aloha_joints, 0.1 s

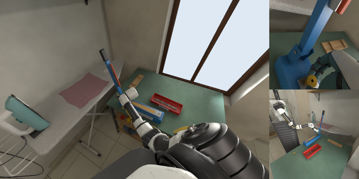R joints 17 3 79 -11 -62 26, 542 -294 97, 0 1 -100, 92 -39 0, 20, tips 15 28 124, 24 63 125, 6 63 125, -10 42 56, -22 41 51. Torso joints 449. Base. Head -33 46. Camera 59 -47 793, 58 -37 -72, -54 -84 0
[0.301, 0.060, 1.375, -0.200, -1.079, 0.449, 0.20, 0.015, 0.028, 0.124, 0.024, 0.063, 0.125, 0.006, 0.063, 0.125, -0.010, 0.042, 0.056, -0.022, 0.041, 0.051, 0.449, 0.000, 0.000, 0.000, -0.569, 0.808]

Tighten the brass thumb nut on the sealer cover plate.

[0.367, -0.022, 1.237, -0.522, -1.181, 0.925, 0.05, 0.017, 0.046, 0.119, 0.022, 0.055, 0.123, 0.006, 0.055, 0.122, -0.011, 0.042, 0.056, -0.021, 0.041, 0.051, 0.449, 0.000, 0.000, 0.000, -0.569, 0.807]
